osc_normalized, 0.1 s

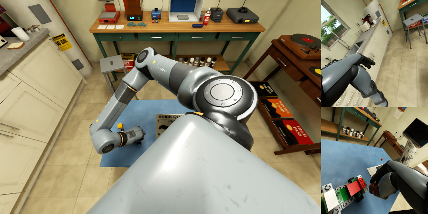R 318 -94 117, 0 -5 -100, -23 -97 5, 6, tips 17 34 123, 24 58 125, 6 56 124, -14 42 56. L 433 472 413, 1 0 -100, -100 0 -1, 96, tips 17 13 122, 29 -106 123, 6 -107 125, -18 -107 121. Base. Head -46 58. Camera 98 -49 724, 37 -39 -84, -72 -69 0

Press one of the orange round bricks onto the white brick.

[0.001, 0.004, -0.016, 0.000, 0.000, 0.000, 1.00, 0.000, 0.000, 0.000, 0.000, 0.000, 0.000, 0.000, 0.000, 0.000, 0.000, 0.000, 0.000, 0.000, 0.000, 0.000, 0.000, 0.000, 0.000, -1.00, 0.000, 0.000, 0.000, 0.000, 0.000, 0.000, 0.000, 0.000, 0.000, 0.000, 0.000, 0.000, 0.000, 0.000, 0.000, 0.000, 0.000]
